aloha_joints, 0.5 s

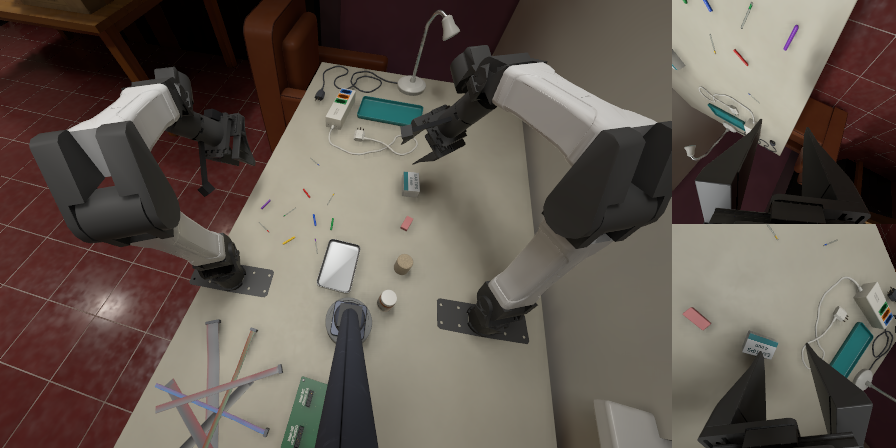R joints 20 12 89 59 77 70, 400 -91 916, 24 33 -91, 68 61 40, 55. L joints -23 -12 121 50 58 -20, 329 329 876, 49 -37 -79, 14 93 -35, 55. Camera -95 11 1388, 48 8 -87, 17 -99 0
[-0.401, -0.211, 2.106, 0.879, 1.009, -0.342, 0.73, 0.351, 0.205, 1.550, 1.030, 1.338, 1.217, 0.73]

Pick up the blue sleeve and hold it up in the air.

[-0.315, -0.139, 2.033, 0.918, 1.065, -0.488, 0.73, 0.740, 0.503, 1.197, 1.199, 1.489, 0.983, 0.73]
